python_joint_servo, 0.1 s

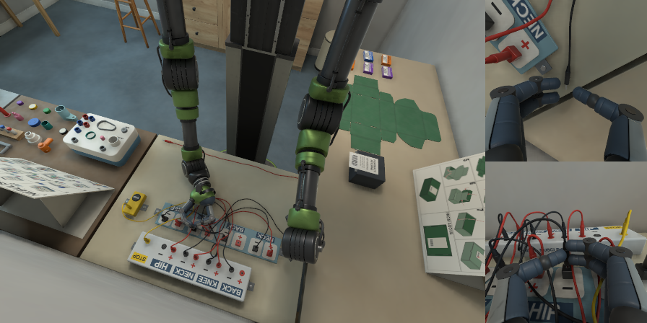R joints -22 4 30 154 -59 -76, 507 -49 55, 100 7 1, 7 -100 1, 0, tips 0 -8 126, 12 8 131, -12 9 130. L joints 5 10 69 -28 -108 -45, 460 302 44, 1 0 -100, -78 62 0, 17, tips 0 18 129, 12 -16 131, -12 -16 131. Torso joints 788. Base. Camera 664 124 810, -52 -10 -85, -28 96 6
right.servo_j([-0.386, 0.073, 0.519, 2.687, -1.028, -1.335])
right.gripper.move(0.000)
right.move_thumb(0.000, -0.008, 0.126)
right.move_index(0.012, 0.008, 0.131)
right.move_middle(-0.012, 0.009, 0.130)
left.servo_j([0.082, 0.179, 1.209, -0.485, -1.893, -0.785])
left.gripper.move(0.017)
left.move_thumb(0.000, 0.018, 0.129)
left.move_index(0.012, -0.016, 0.131)
left.move_middle(-0.012, -0.016, 0.131)
torso.move(0.788)
base.move(0.000, 0.000, 0.000)

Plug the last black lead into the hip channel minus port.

right.servo_j([-0.378, -0.056, 0.821, 2.565, -0.795, -1.131])
right.gripper.move(0.013)
right.move_thumb(0.000, -0.017, 0.129)
right.move_index(0.012, 0.016, 0.130)
right.move_middle(-0.012, 0.016, 0.130)
left.servo_j([0.082, 0.178, 1.210, -0.485, -1.893, -0.786])
left.move_thumb(0.000, 0.018, 0.130)
left.move_index(0.012, -0.017, 0.131)
left.move_middle(-0.012, -0.017, 0.131)
